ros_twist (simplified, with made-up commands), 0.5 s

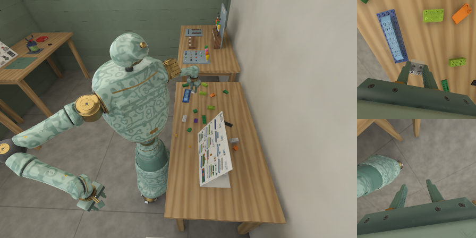R 282 -432 223, 0 0 -100, 48 -88 1, 50. L -94 585 130, 0 2 -100, 97 24 1, 31. Base. Camera 733 -282 1087, -52 42 -74, 66 75 -3

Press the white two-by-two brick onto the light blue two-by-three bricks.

right_twist: {linear: {x: 0.000, y: 0.000, z: 0.000}, angular: {x: 0.00, y: 0.00, z: 0.00}}
right_gripper: {position: 0.050}
left_twist: {linear: {x: -0.177, y: 0.025, z: -0.106}, angular: {x: 0.02, y: -0.03, z: 0.76}}
left_gripper: {position: 0.000}
cmd_vel: {linear: {x: 0.000, y: 0.000}, angular: {z: 0.000}}
